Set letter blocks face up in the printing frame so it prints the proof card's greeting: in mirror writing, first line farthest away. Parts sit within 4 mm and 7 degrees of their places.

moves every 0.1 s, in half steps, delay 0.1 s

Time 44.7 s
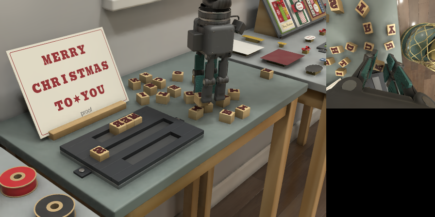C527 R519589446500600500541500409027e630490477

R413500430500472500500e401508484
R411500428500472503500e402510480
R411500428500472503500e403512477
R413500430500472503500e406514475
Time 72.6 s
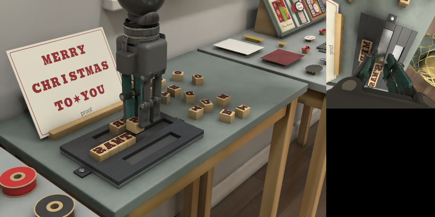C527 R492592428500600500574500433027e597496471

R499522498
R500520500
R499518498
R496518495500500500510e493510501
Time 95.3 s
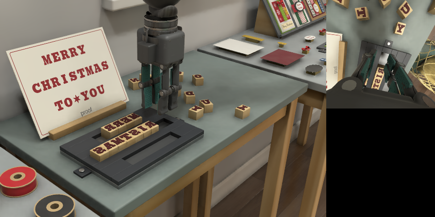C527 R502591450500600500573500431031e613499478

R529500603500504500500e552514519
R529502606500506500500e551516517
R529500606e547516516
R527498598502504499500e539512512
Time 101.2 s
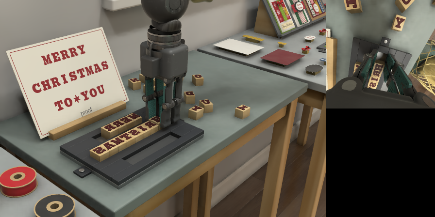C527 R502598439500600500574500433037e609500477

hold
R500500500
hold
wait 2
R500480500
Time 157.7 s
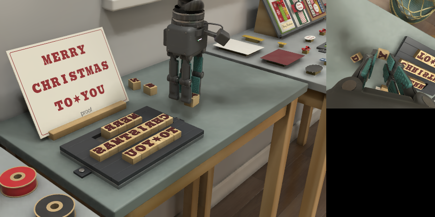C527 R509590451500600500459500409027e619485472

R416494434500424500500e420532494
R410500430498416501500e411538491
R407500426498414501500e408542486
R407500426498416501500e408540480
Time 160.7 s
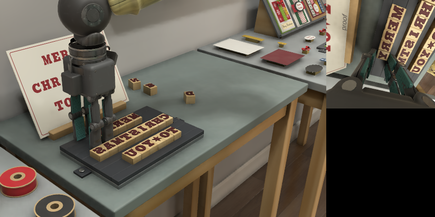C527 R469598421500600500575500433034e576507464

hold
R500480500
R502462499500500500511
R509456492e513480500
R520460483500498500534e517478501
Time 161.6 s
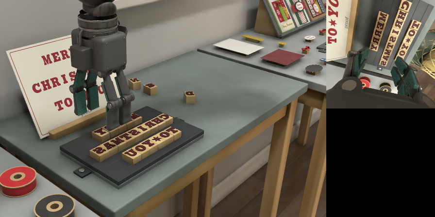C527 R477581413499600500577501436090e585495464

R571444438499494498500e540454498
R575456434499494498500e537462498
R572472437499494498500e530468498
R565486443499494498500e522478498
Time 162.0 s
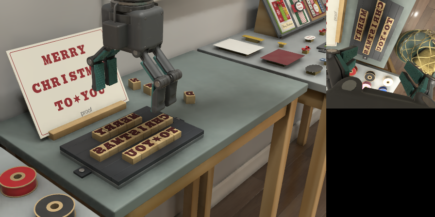C527 R495569398499600500580501440112e593486463

R548494457499494498500e514486498
R532498473e507494499
R515500487
hold
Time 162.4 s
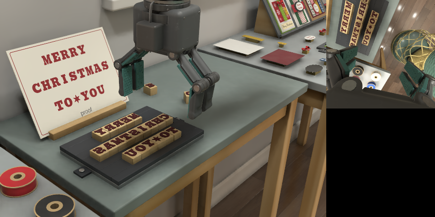C527 R502568391499600500582501443112e596483463

hold
hold
hold
hold
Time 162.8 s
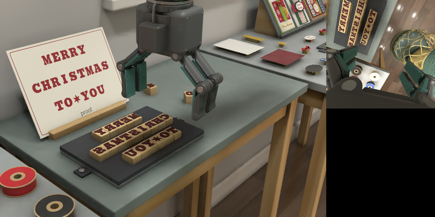C527 R502568391500600500582500443112e595483463

hold
hold
hold
hold
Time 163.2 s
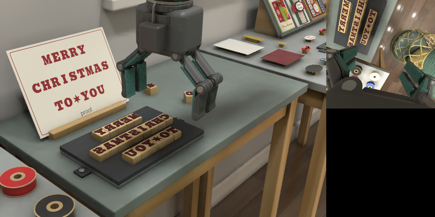C527 R502568391500600500582500443112e595483463

hold
hold
hold
hold
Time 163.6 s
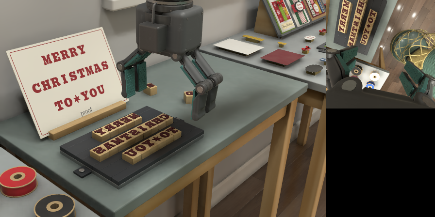C527 R502568391500600500582500443112e595483463

done
